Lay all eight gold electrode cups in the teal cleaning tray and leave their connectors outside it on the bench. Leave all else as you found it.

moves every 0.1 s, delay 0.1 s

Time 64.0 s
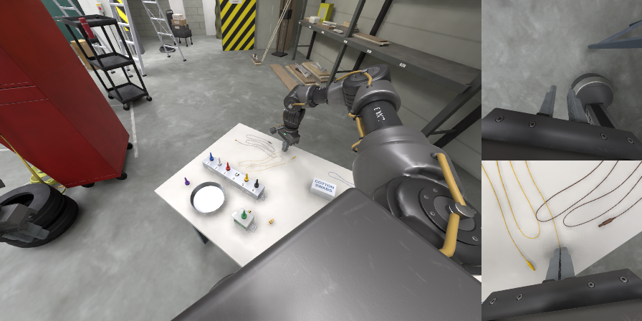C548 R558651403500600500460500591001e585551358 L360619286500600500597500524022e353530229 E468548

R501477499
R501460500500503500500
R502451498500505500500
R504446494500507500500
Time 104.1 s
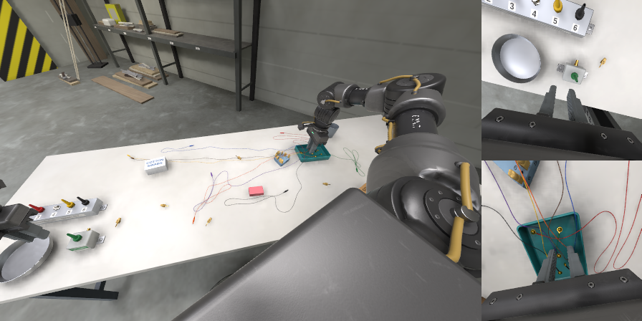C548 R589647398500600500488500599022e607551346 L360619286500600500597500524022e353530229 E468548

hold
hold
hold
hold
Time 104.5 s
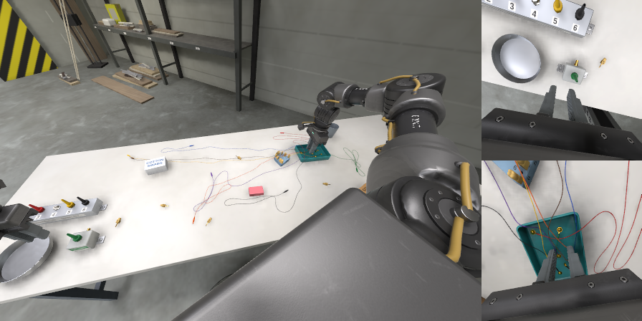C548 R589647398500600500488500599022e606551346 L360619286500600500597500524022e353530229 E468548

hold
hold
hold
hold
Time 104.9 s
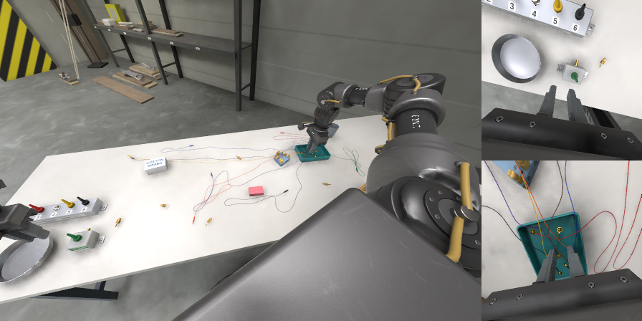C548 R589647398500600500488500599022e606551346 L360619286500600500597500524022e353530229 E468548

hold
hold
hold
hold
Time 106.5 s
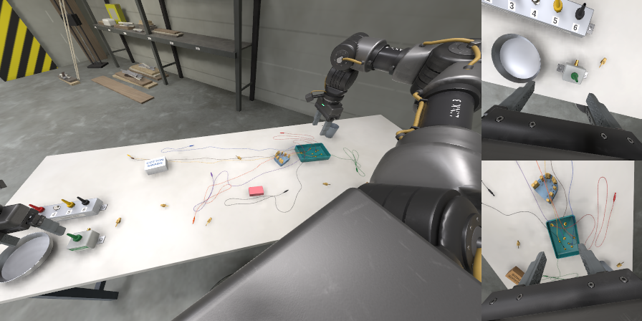C548 R585609394500600501488499599069e611533340 L360619286500600500597500524107e353530229 E468548

R501501501499500500527
hold
hold
hold
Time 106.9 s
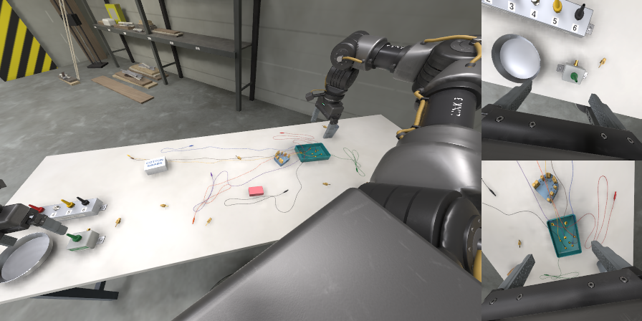C548 R585609393500600500488500599110e610532339 L360619286500600500597500524110e353530229 E468548

hold
hold
hold
hold
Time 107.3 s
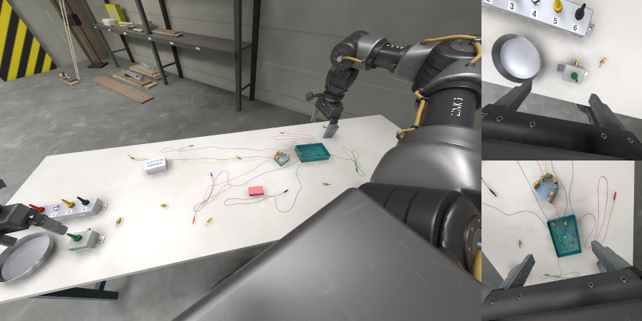C548 R585609393500600500488500599110e610532340 L360619286500600500597500524110e353530229 E468548

R499500500
hold
hold
hold
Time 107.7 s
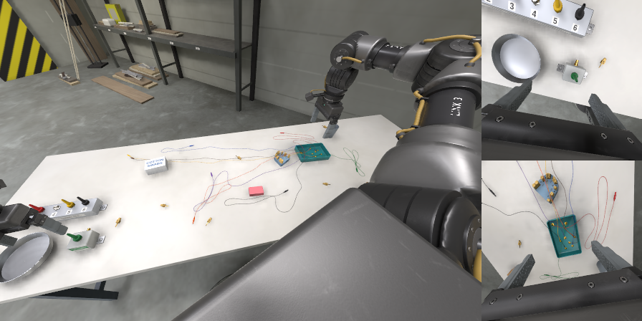C548 R585609393500600500488500599110e610532340 L360619286500600500597500524110e353530229 E468548

hold
hold
hold
hold
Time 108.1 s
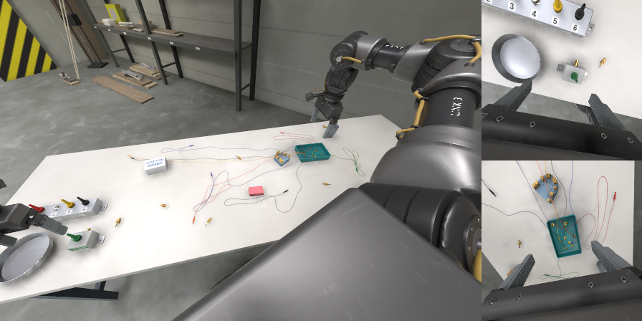C548 R585609393500600500488500599110e610532340 L360619286500600500597500524110e353530229 E468548

hold
hold
hold
hold
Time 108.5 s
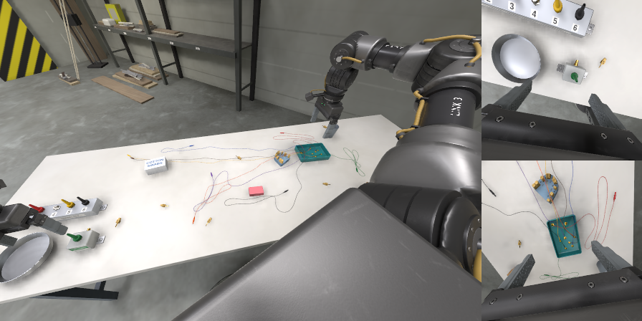C548 R585609393500600500488500599110e610532340 L360619286500600500597500524110e353530229 E468548

hold
hold
hold
hold
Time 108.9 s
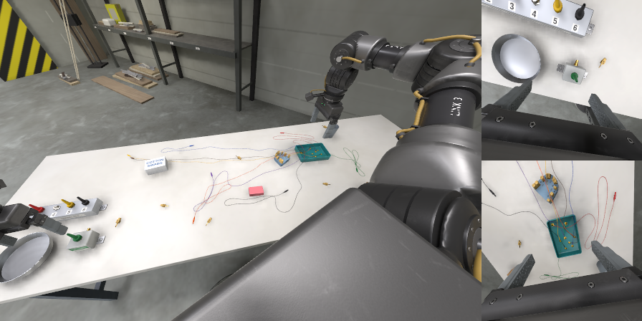C548 R585609393500600500488500599110e610532340 L360619286500600500597500524110e353530229 E468548

hold
hold
hold
hold
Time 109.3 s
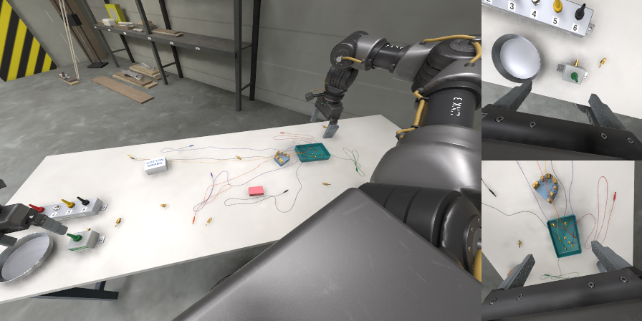C548 R585609393500600500488500599110e610532340 L360619286500600500597500524110e353530229 E468548

hold
hold
hold
hold
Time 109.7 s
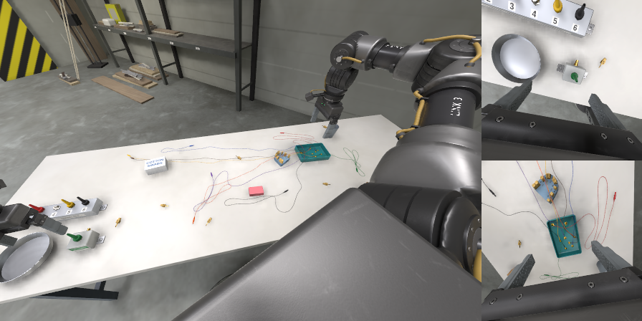C548 R585609393500600500488500599110e610532340 L360619286500600500597500524110e353530229 E468548

hold
hold
hold
hold
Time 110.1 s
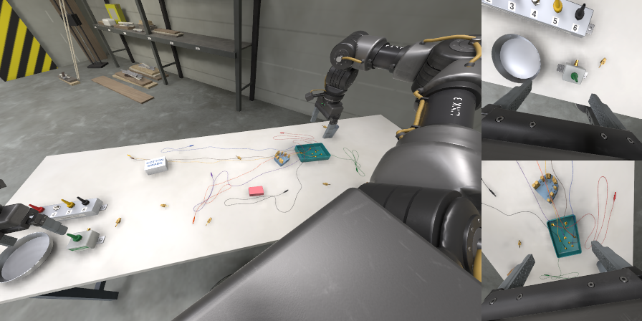C548 R585609393500600500488500599110e610532340 L360619286500600500597500524110e353530229 E468548

hold
hold
hold
hold
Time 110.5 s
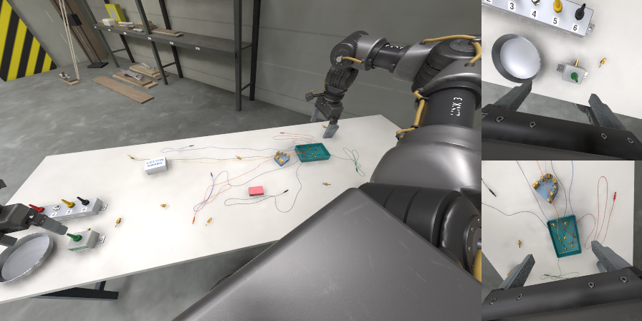C548 R585609393500600500488500599110e610532340 L360619286500600500597500524110e353530229 E468548

hold
hold
hold
hold
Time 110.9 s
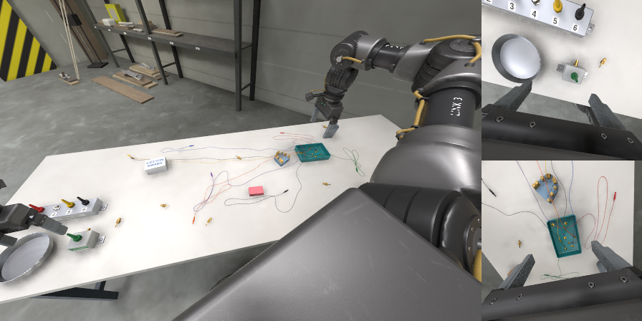C548 R585609393500600500488500599110e610532340 L360619286500600500597500524110e353530229 E468548

hold
hold
hold
hold
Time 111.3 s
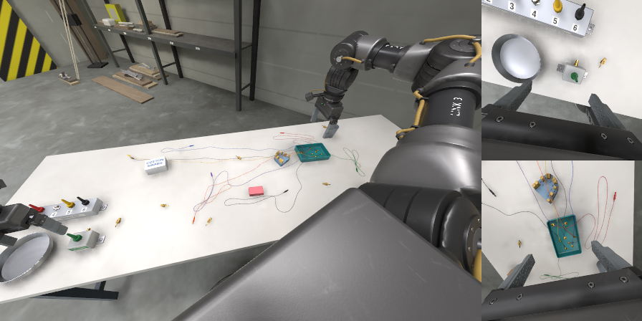C548 R585609393500600500488500599110e610532340 L360619286500600500597500524110e353530229 E468548

hold
hold
hold
hold
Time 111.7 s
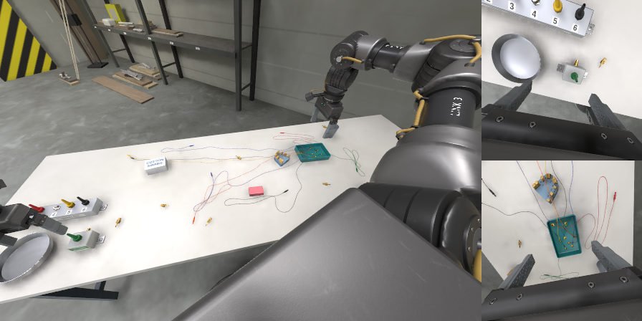C548 R585609393500600500488500599110e610532340 L360619286500600500597500524110e353530229 E468548

hold
hold
hold
hold
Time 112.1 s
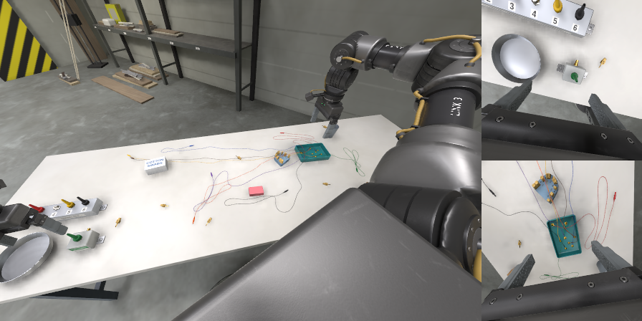C548 R585609393500600500488500599110e610532340 L360619286500600500597500524110e353530229 E468548

hold
hold
hold
hold
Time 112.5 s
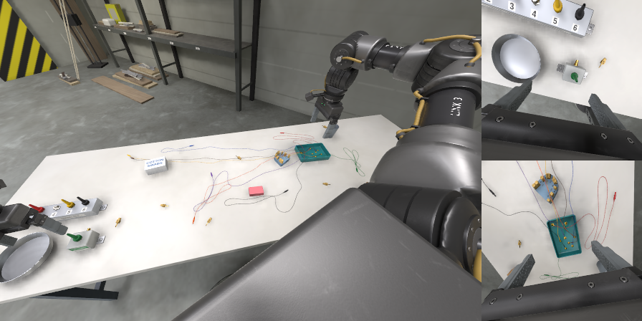C548 R585609393500600500488500599110e610532340 L360619286500600500597500524110e353530229 E468548

hold
hold
hold
hold
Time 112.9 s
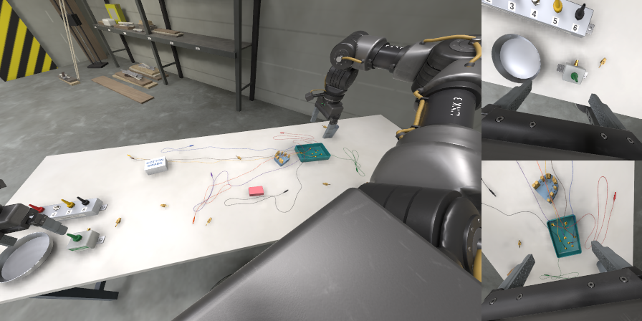C548 R585609393500600500488500599110e610532340 L360619286500600500597500524110e353530229 E468548

hold
hold
hold
hold
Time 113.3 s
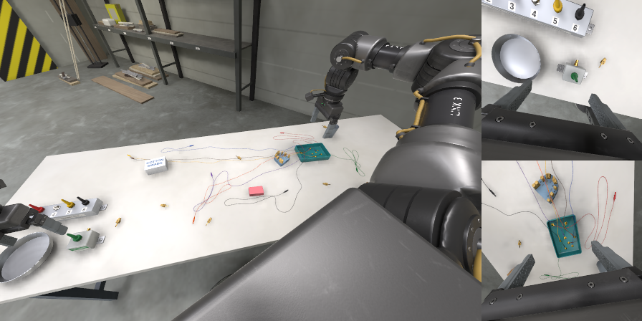C548 R585609393500600500488500599110e610532340 L360619286500600500597500524110e353530229 E468548

hold
hold
hold
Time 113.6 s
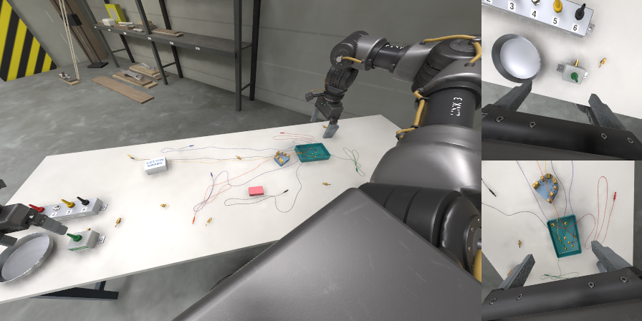C548 R585609393500600500488500599110e610532340 L360619286500600500597500524110e353530229 E468548

hold
hold
hold
hold
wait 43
done
